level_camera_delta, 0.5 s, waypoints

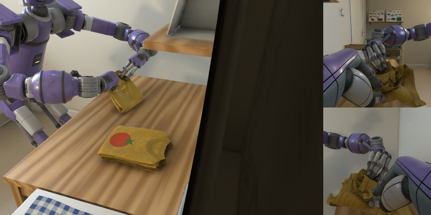R -220 482 1043, -19 70 69, 70 -39 60, 0, tips 16 40 125, 22 51 126, 8 52 126, -13 48 122. L -171 482 1163, -62 70 -35, -7 39 92, 0, tips 15 -36 124, 22 -51 126, 9 -52 126, -12 -48 122. Base. Camera 592, 2 49 87, 100 -3 0

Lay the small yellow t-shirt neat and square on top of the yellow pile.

R479457469499521542500t504539478i497476488m497487493r500500500 L469457476528461532499t505462480i496525488m496512493r500500500 B500500500
